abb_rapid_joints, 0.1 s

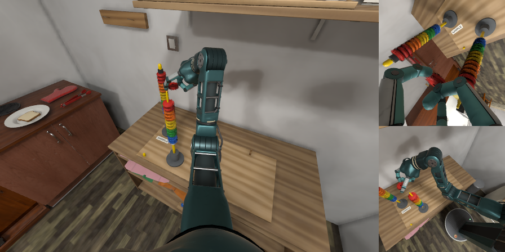R joints -18 64 96 24 -98 -148, 580 297 464, 5 63 -77, -95 -22 -24, 47, tips 0 -30 141, -19 -11 99, -39 22 153. Torso joints 654. Base. Head 23 45. Camera 105 33 772, 65 28 -70, 40 -92 0
MoveAbsJ [-17.8,64.1,96.3,23.7,-98.3,-147.7], vmax, fine, tool0;
g_MoveTo 47.4;
Set_thumb [0.0,-29.7,141.4];
Set_index [-18.6,-10.8,99.2];
Set_middle [-38.8,22.4,153.4];
Set_torso [654.4];
Set_base [0.0,0.0,0.0];
Set_head [23.4,44.7];

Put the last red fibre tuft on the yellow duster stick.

MoveAbsJ [-17.2,68.4,98.3,30.4,-104.9,-146.4], vmax, fine, tool0;
g_MoveTo 32.4;
Set_thumb [0.0,-25.6,140.0];
Set_index [-18.3,-11.1,99.2];
Set_middle [-32.1,18.5,152.4];
